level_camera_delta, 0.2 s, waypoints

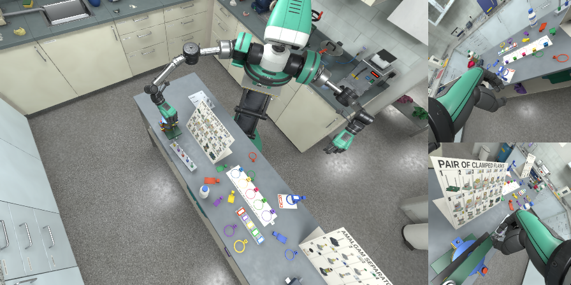R -152 1011 672, 0 100 0, 83 0 -56, 8, tips 15 30 124, 15 63 126, 6 44 74, -10 41 66, -21 39 59. L 712 892 459, 0 100 0, 62 0 78, 18, tips 15 -31 124, 23 -64 125, 6 -63 125, -10 -40 66, -22 -39 59. Base. Camera 1214, 9 88 46, 99 -10 0

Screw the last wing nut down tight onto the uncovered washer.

R500503500500532500496t500503501i500496499m500500500r500500500l501500499 L500500500t500502500i501499500m500500500r500501500l500500500 B500500500
